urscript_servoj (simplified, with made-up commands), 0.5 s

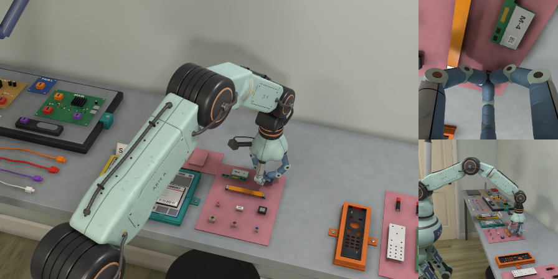R joints 3 51 68 0 53 -10, 619 -31 875, 0 0 -100, 99 13 0, 7, tips 0 -11 133, 10 6 133, -10 6 133. Torso joints 290. Base. Camera -501 -532 1989, 66 40 -63, 54 -84 4
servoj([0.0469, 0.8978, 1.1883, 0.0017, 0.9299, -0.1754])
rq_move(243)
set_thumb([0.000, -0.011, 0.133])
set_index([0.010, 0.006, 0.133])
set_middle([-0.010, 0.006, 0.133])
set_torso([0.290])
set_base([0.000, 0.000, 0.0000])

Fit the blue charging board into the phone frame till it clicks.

servoj([-0.0471, 0.6640, 1.5965, -0.0116, 0.7671, -0.1248])
rq_move(255)
set_thumb([0.000, -0.006, 0.129])
set_index([0.002, 0.001, 0.126])
set_middle([-0.002, 0.001, 0.127])
